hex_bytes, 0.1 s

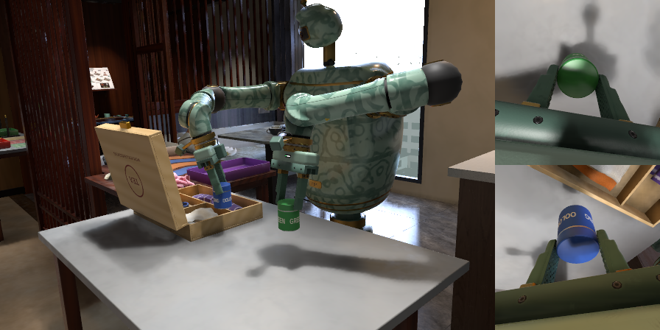R -87 295 1113, 29 96 -5, 18 0 98, 50. L 84 290 929, -18 97 -14, -62 0 79, 50. Base. Camera 437, -1 21 98, 100 5 0

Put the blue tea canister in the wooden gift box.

800800800800800800A2B800800800800800800A2E80B7CC7EB
